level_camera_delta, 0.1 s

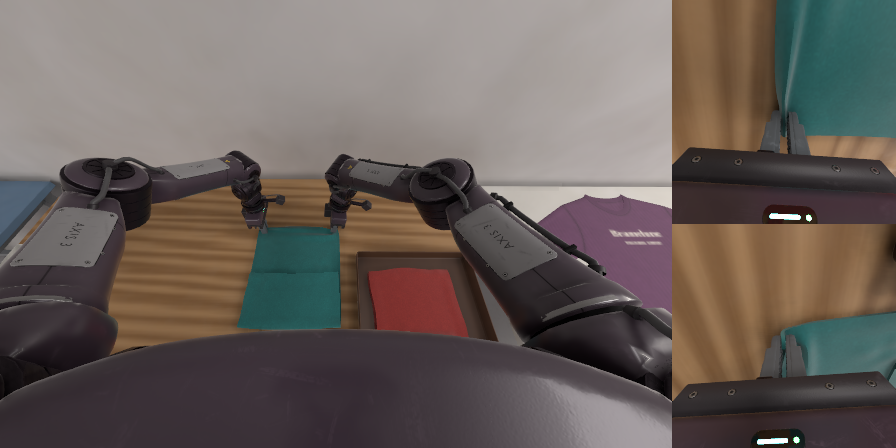R -7 698 428, -15 98 -8, 2 -8 -100, 5. L -261 701 426, 0 100 -8, 2 -8 -100, 7. Base. Head 0 57. Camera 715, 0 84 54, 100 0 0

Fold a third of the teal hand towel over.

R500503500500500500495 L499502500500500500501 B500500500
